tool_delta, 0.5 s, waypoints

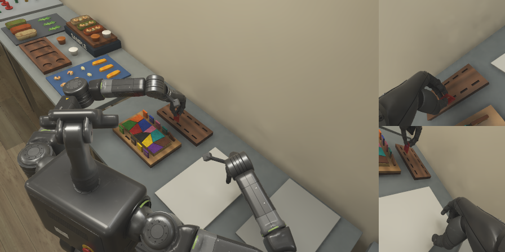R 205 873 591, -1 100 0, 30 0 95, 34, tips 15 13 124, 15 81 126, 6 43 74, -10 40 66, -22 39 60. L -3 865 895, 1 100 1, -72 1 -69, 2, tips 15 -37 124, 24 -54 125, 6 -53 126, -10 -41 58, -21 -41 53. Base. Camera 986, 4 73 69, 100 -6 0

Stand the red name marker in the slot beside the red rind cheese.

R499500500500500500501t500500500i500500500m500500500r500500500l500500500 L437640499499500500498t501489497i499504499m500506497r499499498l500499498 B500500500
